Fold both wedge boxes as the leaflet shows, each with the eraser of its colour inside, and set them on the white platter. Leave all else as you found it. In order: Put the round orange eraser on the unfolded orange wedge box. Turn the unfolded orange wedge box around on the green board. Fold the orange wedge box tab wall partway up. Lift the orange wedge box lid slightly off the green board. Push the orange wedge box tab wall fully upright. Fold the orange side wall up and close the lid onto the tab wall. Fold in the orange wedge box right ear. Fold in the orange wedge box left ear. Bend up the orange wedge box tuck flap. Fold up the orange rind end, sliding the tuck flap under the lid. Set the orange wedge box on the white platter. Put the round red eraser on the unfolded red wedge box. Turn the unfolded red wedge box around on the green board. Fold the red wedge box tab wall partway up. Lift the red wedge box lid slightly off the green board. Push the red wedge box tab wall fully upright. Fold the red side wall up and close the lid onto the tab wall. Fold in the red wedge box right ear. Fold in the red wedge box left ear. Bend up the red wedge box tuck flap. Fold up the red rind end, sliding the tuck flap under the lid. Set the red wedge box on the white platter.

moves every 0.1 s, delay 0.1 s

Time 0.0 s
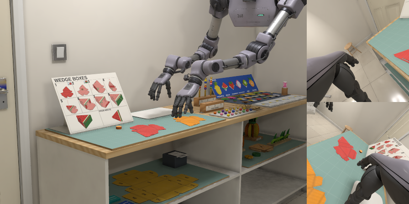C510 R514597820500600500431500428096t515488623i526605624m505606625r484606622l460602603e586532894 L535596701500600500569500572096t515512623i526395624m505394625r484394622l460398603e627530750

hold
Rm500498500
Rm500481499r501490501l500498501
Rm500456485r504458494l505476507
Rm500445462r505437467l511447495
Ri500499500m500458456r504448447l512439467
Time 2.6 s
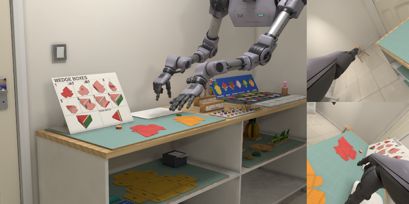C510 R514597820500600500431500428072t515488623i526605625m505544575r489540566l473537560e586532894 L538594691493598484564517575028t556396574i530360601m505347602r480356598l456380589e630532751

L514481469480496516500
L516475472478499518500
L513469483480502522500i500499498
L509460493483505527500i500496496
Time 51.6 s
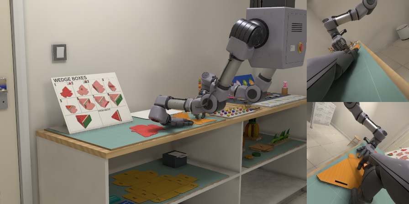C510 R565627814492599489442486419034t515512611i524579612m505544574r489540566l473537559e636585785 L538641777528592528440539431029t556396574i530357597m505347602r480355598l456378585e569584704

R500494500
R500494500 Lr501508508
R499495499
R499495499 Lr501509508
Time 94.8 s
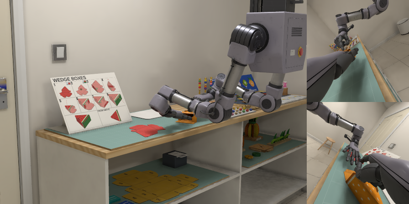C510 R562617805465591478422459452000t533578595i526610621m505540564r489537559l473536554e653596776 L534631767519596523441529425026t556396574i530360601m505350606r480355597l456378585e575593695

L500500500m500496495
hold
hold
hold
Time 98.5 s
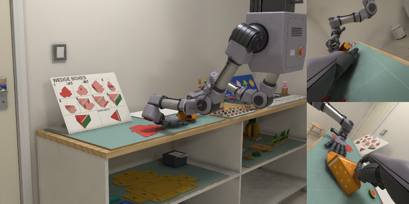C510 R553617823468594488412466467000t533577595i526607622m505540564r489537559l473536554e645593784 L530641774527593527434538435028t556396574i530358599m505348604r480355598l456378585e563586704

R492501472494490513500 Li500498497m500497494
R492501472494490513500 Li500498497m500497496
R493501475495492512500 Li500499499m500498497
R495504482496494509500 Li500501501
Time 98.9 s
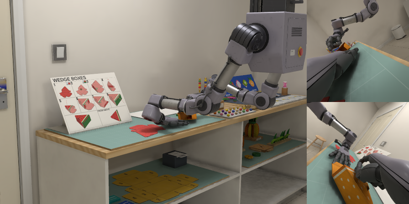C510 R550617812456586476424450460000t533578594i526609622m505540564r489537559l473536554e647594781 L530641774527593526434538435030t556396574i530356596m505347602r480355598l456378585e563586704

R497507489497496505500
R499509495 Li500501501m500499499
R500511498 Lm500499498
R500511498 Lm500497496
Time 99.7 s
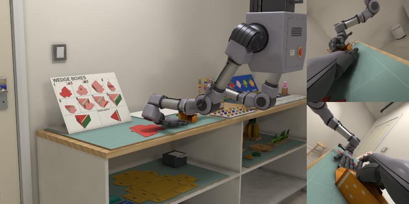C510 R548622806450581470431442457000t533581592i526610621m505541564r489537559l473536554e648594780 L530641774527593526434538435029t556396574i530356597m505348604r480356599l456378585e563586704

Rt500496504 Lm500498496r500501500
Rt500495505 Lm500498495r500500499
Lr500498498
Rt500494506m500499501 Lm500498495
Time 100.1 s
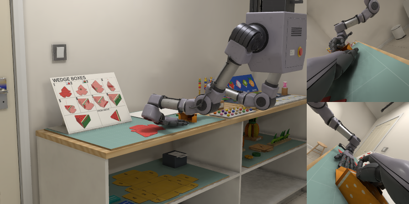C510 R548622806451582470431442457000t533581591i526610621m505541563r489537559l473536554e647594780 L530640774527593527434538435029t556396574i530356597m505348604r480357599l456378585e562586704

Rm500498501 Lm500500497r500499500
Rt500493506 Lm500498496
Rt500493507 L499497499500501500500m500497496r500500499
Rt500492507 L497494499500502500500m500497497
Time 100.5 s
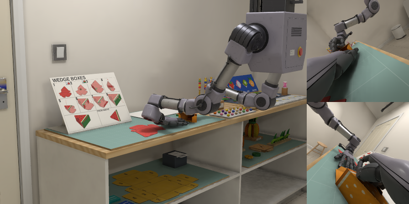C510 R548622806451582470431442457000t533581592i526610621m505540564r489537559l473536554e647594780 L530641774526593526434537435028t556396574i530356597m505349602r480355598l456378585e563586704

Rt500491508 L498492501r500498497
Rt500491508 L502492503m500496496r500498497
Rt500491509 L505495506m500496497r500499498
Rt500490509 L506497509m500495496r500497496
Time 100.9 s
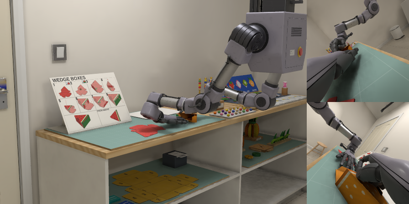C510 R548622806450582470431442457000t532580592i526610621m505540564r489537559l473536554e647594780 L529638775526593525433537436028t556396574i530356597m505350603r480358601l456378585e562585705

Rt500490509 L508500512m500495496r500496494
Rt500490510 L509502513m500494495
Rt500489510m500500501 L506499508m500494495
L501495500m500496497r500497496
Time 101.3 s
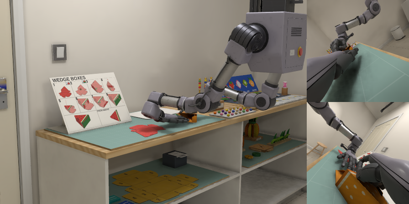C510 R548622805450581470431442457000t532580592i526610621m505539564r489537559l473536554e648594780 L531637778527592527433538437029t556396574i530356597m505348602r480358601l456378585e562584707

R503508499m500501501 L501491496498500501500m500499499
R503504500500501501500t501488511 L503488497497500502500m500501502r500497495
R504500501m500501500 L506486498496500503500
R505496502 L508486499496500504500r500497496
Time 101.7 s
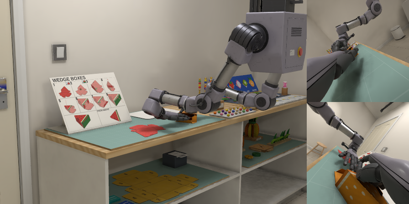C510 R548622805450581470430442458000t532579594i526610621m505540565r489537559l473536554e648595779 L531634778526593525432536436030t556396574i530356597m505345600r480358601l456378585e564585707

R506492502500501500500 L506491500497500503500m500501501
R506490502500501499500t500493506
R513491505502503496500t500502498
R523495508504505493500t500507493
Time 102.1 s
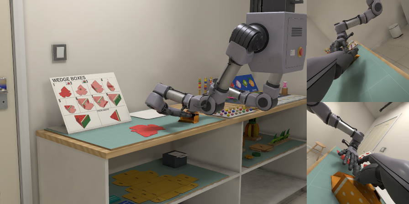C510 R550618806451582471429443459000t533568604i526610621m505540564r489537559l473536554e651595779 L533630778522595521431531434030t556396574i530356597m505347602r480358601l456378585e568586708

R532498511505506490500t500509492
R535499511505507489500t500507494
R531499511505506490500
R524500508504505492500 L500500500
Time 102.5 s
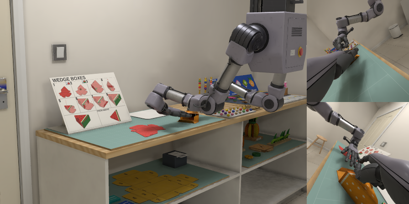C510 R562617811459589480420454462000t533576596i526610621m505540564r489537559l473536554e659596779 L533630778522595521431531434030t556396574i530356597m505347602r480358601l456378585e568586708

R513500505502503495500
R505500502
hold
hold
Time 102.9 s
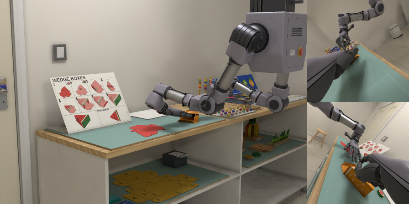C510 R569617814465593485414462464000t533578595i526610621m505540564r489537559l473536554e664597779 L533630778522595521431531434030t556396574i530356597m505347602r480358601l456378585e568586708

hold
R498500499 L499500499500499500500 B499500498
R494500499500499500500 L496500498 B498501495
R491500499500498500500 L493501496500498500500 B497502491
R488501498500497500500 L491500495500497500500 B495503487
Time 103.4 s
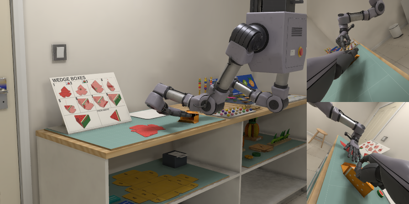C510 R569617814465593485414462464000t533578595i526610621m505540564r489537559l473536554e662597778 L533630778522595521431531434030t556396574i530356597m505347602r480358601l456378585e567586707

R484500498500496500500 L489500494500496500500 B494504482
R484500498500496500500 L489500492500496500500 B493504480
R481500498500496500500 L487500492500496500500 B492504479
R481500498500496500500 L487500493500496500500 B492504479
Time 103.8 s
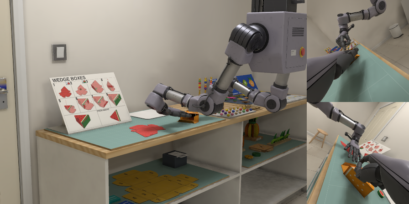C510 R569617813465593485415462464000t533578595i526610621m505540564r489537559l473536554e659596775 L533630778522595521432531434030t556396574i530356597m505347602r480358601l456378585e566587706

R482500498500496500500 L487501493500496500500 B493504479
R484500498500496500500 L489500493500496500500 B493504481
R486500499500497500500 L490500494500497500500 B494503484
R490500499500498500500 L493500495500498500500 B496502488
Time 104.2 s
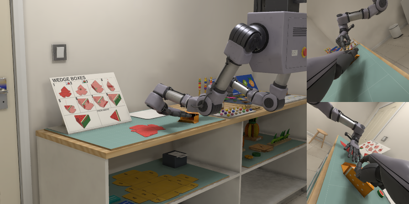C510 R569617814465593485415462464000t533578595i526610621m505540564r489537559l473536554e656594771 L533630778522595521431531434030t556396574i530356597m505347602r480358601l456378585e564587703

R494500499 L495500498 B497502492
R497499501 L497500500501499500500
hold
hold
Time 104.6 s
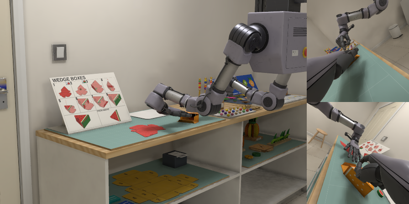C510 R569617813465593485414462465000t533578595i526610621m505540564r489537559l473536554e654593770 L533630778522595521431531434030t556396574i530356597m505347602r480358601l456378585e563587702

hold
R505504502 L504502504
R509509503 L507505506
R508511503 L510506507
